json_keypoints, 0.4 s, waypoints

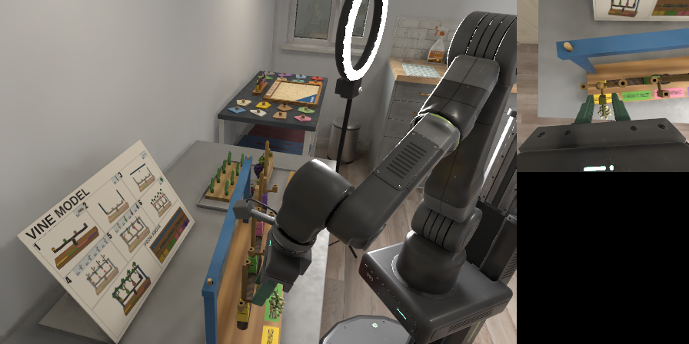R 567 60 211, 27 -15 -95, -48 -88 0, 32. Base. Camera 742 434 692, -34 -79 -51, -93 37 4
{"arm": {"points": [533.8, 77.7, 324.9, 579.2, 82.5, 210.9, 554.2, 36.7, 210.9]}, "base": [0.0, 0.0, 0.000]}

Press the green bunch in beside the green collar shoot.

{"arm": {"points": [529.1, 81.2, 337.1, 574.3, 85.8, 223.0, 549.3, 40.2, 223.1]}, "base": [-0.2, -0.1, 0.000]}
